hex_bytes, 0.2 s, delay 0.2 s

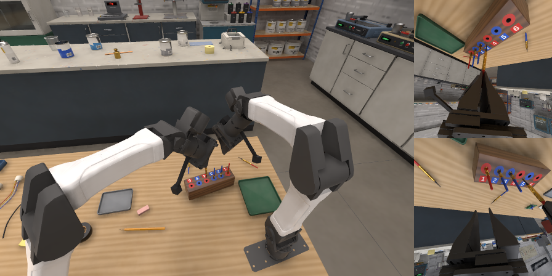R 76 514 512, -40 87 28, -68 -8 -73, 25. L -8 500 428, 44 75 49, -74 0 67, 4. Camera 1503, 0 66 75, 100 0 0

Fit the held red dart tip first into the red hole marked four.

800800800800800800AD78538008728018467FFFFF
